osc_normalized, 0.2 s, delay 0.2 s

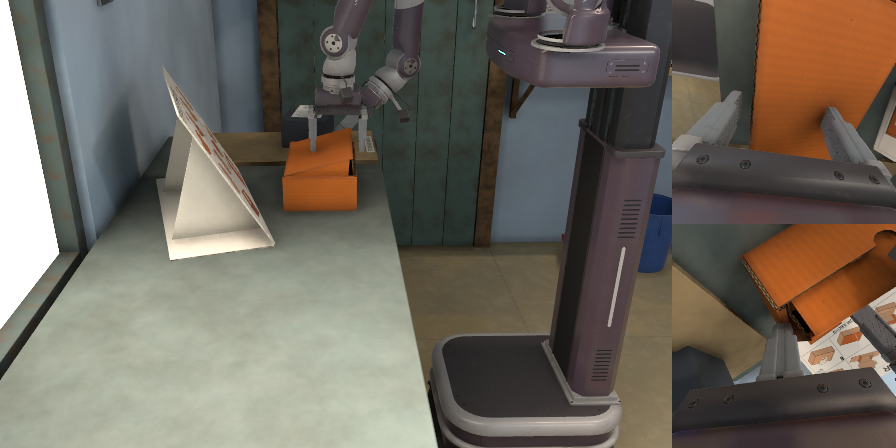R 482 -63 91, 68 30 -67, 1 91 41, 0. L 486 54 104, 2 0 -100, 100 -1 2, 94. Base. Camera 496 1471 574, 0 -91 -42, -100 1 -1

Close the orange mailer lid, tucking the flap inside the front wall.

[0.000, 0.000, 0.000, 0.000, 0.000, 0.000, 0.99, -0.001, 0.002, -0.035, 0.003, 0.032, 0.000, -1.00, 0.000, 0.000, 0.000]
